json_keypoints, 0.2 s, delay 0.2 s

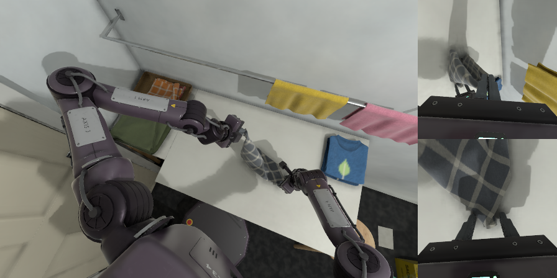R 502 -27 14, -1 12 -99, 100 1 -1, 49. L 453 244 301, 58 -13 -81, 82 11 57, 2. Base. Camera 229 97 988, 16 29 -94, 73 -68 -9
{"right": {"points": [502.9, -42.0, 133.5, 467.7, -27.8, 14.6, 536.7, -27.2, 14.2]}, "left": {"points": [383.5, 259.6, 397.9, 461.7, 245.1, 307.4, 443.7, 242.7, 294.9]}, "base": [0.0, 0.0, 0.000]}

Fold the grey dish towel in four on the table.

{"right": {"points": [503.8, -41.6, 132.2, 472.5, -27.7, 13.2, 533.5, -26.7, 12.9]}, "left": {"points": [383.4, 259.5, 398.1, 460.9, 245.0, 307.1, 444.6, 242.8, 295.7]}, "base": [0.0, 0.1, 0.000]}
